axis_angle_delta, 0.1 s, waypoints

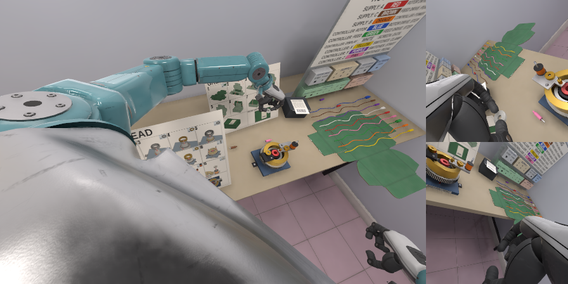R 340 -329 162, 0 0 -100, 98 20 0, 16, tips 16 25 107, 17 69 107, 6 43 74. L 578 135 219, -1 1 -100, -75 66 1, 8, tips 18 -31 107, 18 -61 108, 6 -45 62. Base. Head 39 58. Camera 86 43 674, 41 33 -85, 63 -78 0

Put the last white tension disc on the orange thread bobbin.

right position: 0.0 0.0 0.0; rotation: -0.02 -0.01 1.00 0.8; gripper: 1.6; index: 0.2 -0.1 0.0; middle: 0.0 0.0 0.0
left position: 0.5 -2.3 0.6; rotation: -0.05 -0.09 0.99 6.1; gripper: 0.0; thumb: 0.0 -0.4 -0.3; index: 0.1 0.7 -0.3; middle: 0.0 0.0 0.0
